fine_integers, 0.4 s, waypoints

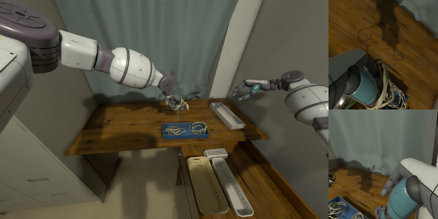R 811 -479 402, -12 66 -74, 92 36 17, 13, tips 22 34 153, 23 82 155, 9 54 92. L 790 -123 340, 3 -82 -57, -45 -52 73, 0, tips 16 -59 150, 30 -59 153, 4 -66 155. Base. Head 0 36. Camera 174 0 750, 81 0 -58, 0 -100 0
81082,-47934,40163,-13684,-21459,-7154,1327,2150,3420,15283,2292,8179,15476,881,5395,9241,78977,-12276,34024,21354,-4958,2979,0,1649,-5941,14958,3015,-5908,15305,446,-6578,15483,0,0,0,17,6207

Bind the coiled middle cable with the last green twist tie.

81075,-47889,40029,-13675,-21495,-7159,1324,2127,3396,15289,2288,8245,15478,878,5332,9213,78823,-14230,27343,23220,-4343,2134,0,2448,-7856,14069,2862,-4312,14536,670,-5352,14842,-76,-20,-7,17,6198
